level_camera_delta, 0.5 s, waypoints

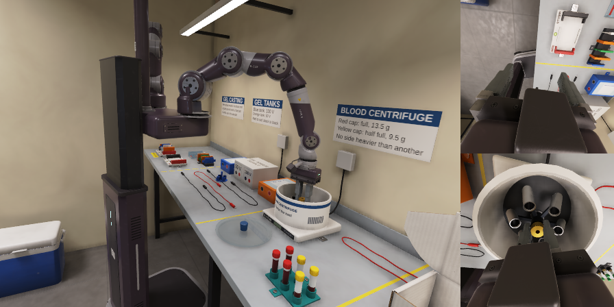R 290 363 867, 1 100 0, 74 0 -67, 26. L -438 168 1506, 0 100 -1, 93 0 36, 94. Base. Camera 464, 1 23 97, 100 -5 0

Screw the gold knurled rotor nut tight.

R498500499501628501474 L500500500500500500500 B500500500
